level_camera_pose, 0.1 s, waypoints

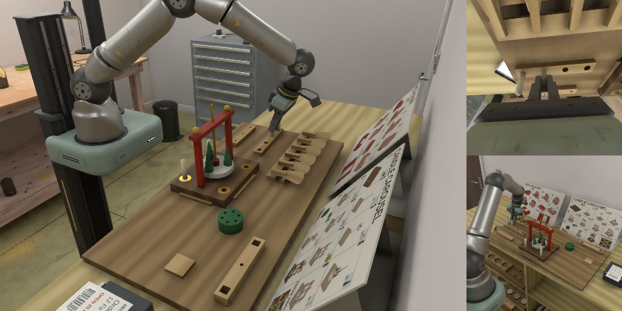R 123 451 1010, -28 94 19, -48 3 -88, 11. Base. Camera 1381, -1 48 88, 100 1 0
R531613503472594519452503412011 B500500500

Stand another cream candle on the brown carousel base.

R530607502472594518452503412000
